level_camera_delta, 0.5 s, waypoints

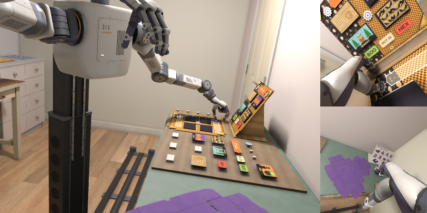R -35 39 668, 0 100 0, 82 0 -57, 96, tips 15 -12 123, 21 106 124, 4 106 125, -13 107 122, -28 104 102. L 426 483 1640, 11 99 -2, -98 11 15, 37, tips 15 -20 125, 24 -73 126, 6 -73 126, -10 -40 66, -21 -39 59. Base. Camera 517, 3 26 96, 99 -10 0

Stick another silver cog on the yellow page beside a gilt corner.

R501500501500500500500t500500500 L495495496500500501501t499501500i500498500m500498500r500500501l500500500 B500500500
